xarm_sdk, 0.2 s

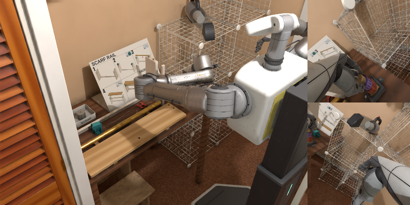R 355 -512 240, 0 0 -100, 100 0 0, 104, tips 9 -10 133, 25 112 135, 7 113 135, -11 113 131. L 533 -95 119, 1 0 -100, -98 21 -1, 24, tips 15 -30 134, 25 -70 135, 7 -70 135, -11 -69 132. Base. Camera -406 933 1107, 61 -49 -63, -63 -77 -1
right.set_servo_cartesian([355.4, -511.5, 240.0, -179.8, -0.1, 90.0])
right.set_gripper_position(850)
right.move_thumb(8.8, -10.0, 133.1)
right.move_index(24.9, 112.3, 134.9)
right.move_middle(6.5, 112.7, 135.3)
right.move_ring(-11.4, 113.1, 131.3)
left.set_servo_cartesian([533.5, -94.9, 119.0, -179.6, 0.2, -102.3])
left.set_gripper_position(195)
left.move_thumb(15.2, -30.3, 134.3)
left.move_index(25.3, -70.3, 135.4)
left.move_middle(6.6, -70.3, 135.1)
left.move_ring(-11.2, -69.0, 131.6)
base.move(0.0, 0.0, 0.0)

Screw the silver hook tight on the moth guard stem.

right.set_servo_cartesian([355.4, -511.5, 240.1, -179.8, -0.2, 90.0])
left.set_gripper_position(41)
left.move_thumb(16.3, -45.1, 130.3)
left.move_index(24.2, -62.3, 133.0)
left.move_middle(6.6, -67.1, 134.1)
left.move_ring(-11.2, -65.2, 131.6)
base.move(-0.1, -0.1, 0.0)
